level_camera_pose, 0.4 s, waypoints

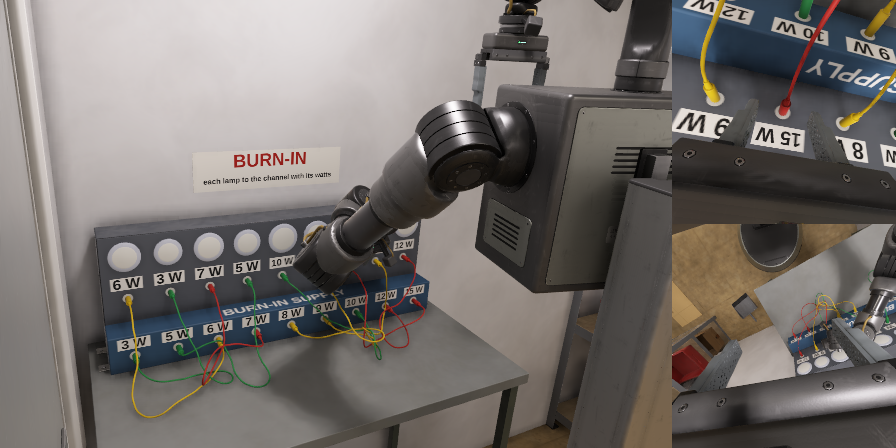R 330 79 1018, 0 100 0, -97 0 -23, 110. L 74 540 1294, -27 80 53, -89 -1 -45, 60. Base. Camera 712, 2 32 95, 100 -5 0
R582520504500600500403500477110 L519635574473580553411499455060 B500500500

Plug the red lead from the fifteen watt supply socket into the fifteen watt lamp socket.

R583520504500600500403500477110 L529622552464562570411500455060
